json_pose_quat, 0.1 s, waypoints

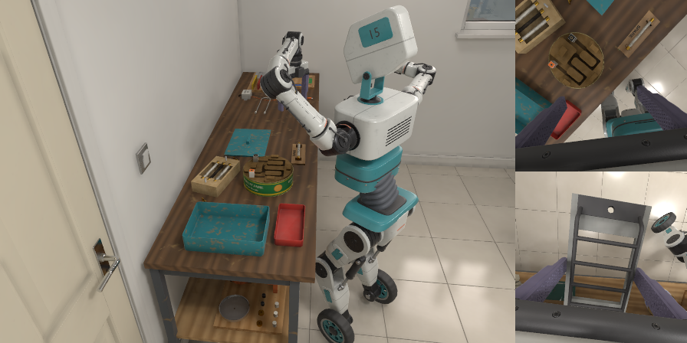R 418 -523 158, 0 0 -100, -58 81 0, 120. L 347 142 385, 0 0 -100, -1 -100 0, 128. Base. Camera -678 1252 1025, 63 -55 -54, -67 -74 -3
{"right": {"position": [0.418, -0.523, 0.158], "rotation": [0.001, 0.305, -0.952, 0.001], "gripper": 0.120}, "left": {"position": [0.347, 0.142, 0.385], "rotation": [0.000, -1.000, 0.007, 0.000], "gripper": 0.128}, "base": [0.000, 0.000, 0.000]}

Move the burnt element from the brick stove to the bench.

{"right": {"position": [0.418, -0.523, 0.159], "rotation": [0.000, 0.305, -0.952, 0.001], "gripper": 0.110}, "left": {"position": [0.374, 0.175, 0.355], "rotation": [0.001, -0.998, 0.071, 0.000], "gripper": 0.088}, "base": [0.000, 0.000, -0.001]}
